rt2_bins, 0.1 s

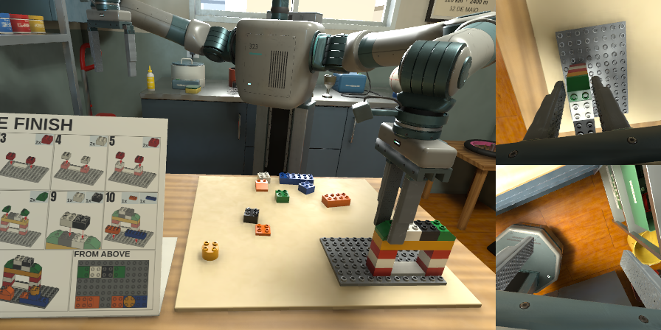R 484 -359 271, 0 0 -100, 0 -100 0, 128. L 690 473 108, 0 0 -100, -87 -50 0, 39. Base. Camera 1198 438 399, -83 -39 -39, -44 90 5

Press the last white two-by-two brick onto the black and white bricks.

0 128 128 128 128 128 128 0 128 128 129 128 128 128 165 128 128 128
